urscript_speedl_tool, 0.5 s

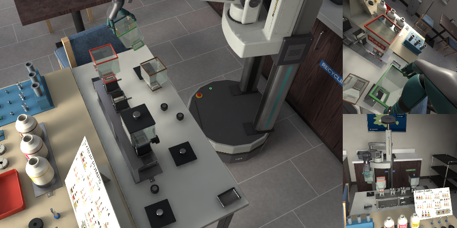R -231 959 1240, 37 92 14, -86 39 -32, 93, tips 16 -9 122, 21 102 119, 4 100 123, -13 100 119, -28 96 101. Base. Camera 1322, -1 80 60, 100 1 0

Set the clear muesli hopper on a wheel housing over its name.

speedl(in_tool([0.021, -0.038, -0.032, 0.08, 0.09, 0.19]), a=5)
rq_move(35)
set_thumb([0.000, 0.014, -0.002])
set_index([-0.001, -0.008, 0.000])
set_middle([0.001, -0.005, 0.001])
set_ring([0.000, -0.003, 0.002])
set_little([0.000, 0.000, 0.000])
set_base([0.000, 0.000, 0.000])
